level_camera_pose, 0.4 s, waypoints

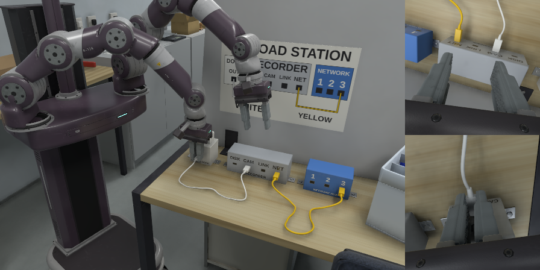R -17 545 937, 3 100 9, -91 -1 42, 12. L 161 387 850, 20 97 -12, -89 23 40, 50. Base. Camera 588, 0 44 90, 100 0 0
R496636484503600509409499542012 L540597462520597488411523540050 B500500500

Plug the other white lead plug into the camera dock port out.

R496636485503600508409499542000 L540597463519597487411523540050
